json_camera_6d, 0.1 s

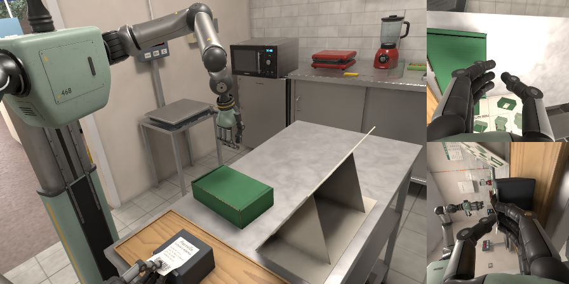R -140 313 696, 70 -29 66, 4 93 37, 0, tips 0 -10 146, 23 4 147, 0 6 147, -23 5 147. L 79 -1 1047, 23 81 54, 71 -52 48, 10, tips 0 15 145, 23 -13 147, 0 -13 147, -23 -13 147. Base. Camera 1516, -11 -89 -44
{"right": {"position": [-0.140, 0.313, 0.696], "rotation": [0.715, 0.230, -0.660, 0.040, 0.930, 0.366], "gripper": 0.000, "thumb": [0.000, -0.010, 0.146], "index": [0.023, 0.004, 0.147], "middle": [0.000, 0.006, 0.147], "ring": [-0.023, 0.005, 0.147]}, "left": {"position": [0.079, -0.001, 1.047], "rotation": [-0.670, -0.272, 0.691, 0.706, -0.522, 0.479], "gripper": 0.010, "thumb": [0.000, 0.015, 0.145], "index": [0.023, -0.013, 0.147], "middle": [0.000, -0.013, 0.147], "ring": [-0.023, -0.013, 0.147]}, "base": [0.000, 0.000, 0.000]}

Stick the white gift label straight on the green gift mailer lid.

{"right": {"position": [-0.140, 0.312, 0.697], "rotation": [0.715, 0.230, -0.660, 0.040, 0.930, 0.367], "gripper": 0.000, "thumb": [0.000, -0.003, 0.142], "index": [0.023, 0.000, 0.145], "middle": [0.000, 0.001, 0.145], "ring": [-0.023, 0.002, 0.145]}, "left": {"position": [0.079, -0.001, 1.048], "rotation": [-0.670, -0.272, 0.691, 0.706, -0.523, 0.478], "gripper": 0.010, "thumb": [0.000, 0.014, 0.145], "index": [0.023, -0.013, 0.147], "middle": [0.000, -0.013, 0.147], "ring": [-0.023, -0.013, 0.147]}, "base": [0.000, 0.000, 0.000]}
